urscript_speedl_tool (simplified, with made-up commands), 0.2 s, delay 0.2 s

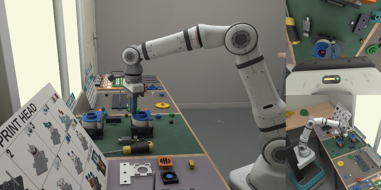R -35 357 896, 0 100 1, -41 -1 91, 8. Camera 1244, 0 31 95, 100 -1 0

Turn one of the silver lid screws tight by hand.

speedl(in_tool([0.001, 0.002, 0.000, -0.01, -0.01, 0.02]), a=5)
rq_move(255)
